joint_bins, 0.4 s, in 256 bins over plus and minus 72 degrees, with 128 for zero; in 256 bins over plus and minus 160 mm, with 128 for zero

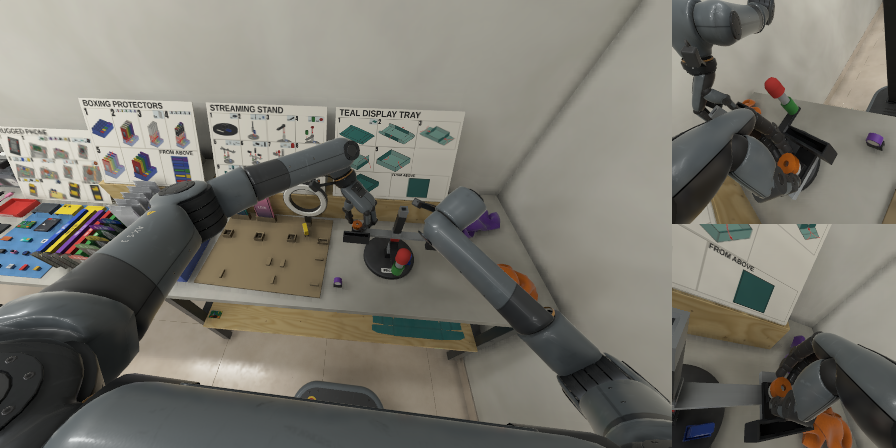R joints 19 41 -31 110 10 -89 71, 578 -261 176, 0 -1 -100, 86 -52 0, 25, tips 16 26 123, 25 68 125, 6 69 125, -13 41 57. L joints 68 29 -63 69 107 -75 -73, 580 -13 177, 1 1 -100, 46 89 1, 27, tips 17 -24 124, 25 -67 125, 6 -67 124, -13 -41 58. Torso joints 757. Head 6 50. Camera 128 7 707, 64 7 -77, 10 -99 0

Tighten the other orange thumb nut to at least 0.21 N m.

123 150 134 133 168 168 71 80 128 126 128 128 129 128 128 130 128 128 128 128 120 150 116 170 86 173 225 83 128 129 128 128 127 128 128 127 128 128 128 130 128 128 128
